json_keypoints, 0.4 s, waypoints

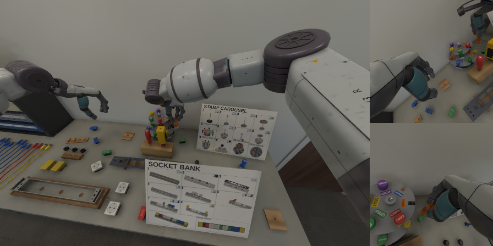R 762 56 983, -2 0 -100, 71 -71 -1, 16, tips 21 38 153, 34 74 155, 9 75 154. L 689 432 1085, 0 0 -100, -94 33 0, 36, tips 21 -30 153, 34 -86 155, 9 -86 155. Base. Head 0 42. Camera 195 0 1459, 74 0 -67, 0 -100 0
{"right": {"points": [764.6, 56.9, 1102.5, 749.5, 69.1, 982.8, 775.0, 43.8, 982.4], "thumb": [21.3, 38.1, 153.2], "index": [33.8, 73.8, 154.7], "middle": [8.6, 75.0, 154.3]}, "left": {"points": [689.1, 432.1, 1204.6, 663.0, 441.1, 1084.5, 715.6, 422.9, 1084.6], "thumb": [21.2, -29.7, 153.2], "index": [33.6, -85.7, 154.9], "middle": [8.8, -85.8, 154.8]}, "base": [0.0, 0.0, 0.000], "head": [0.000, 0.734]}

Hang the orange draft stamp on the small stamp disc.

{"right": {"points": [784.1, 72.3, 1110.8, 774.6, 79.7, 991.0, 791.0, 65.8, 990.7], "thumb": [22.3, 47.9, 151.0], "index": [32.7, 68.1, 153.0], "middle": [8.3, 71.6, 153.4]}, "left": {"points": [688.8, 432.1, 1204.5, 662.6, 441.0, 1084.4, 715.6, 422.6, 1084.6], "thumb": [21.5, -29.6, 153.3], "index": [33.0, -86.3, 154.6], "middle": [8.7, -85.3, 154.8]}, "base": [-0.1, 0.2, 0.000]}
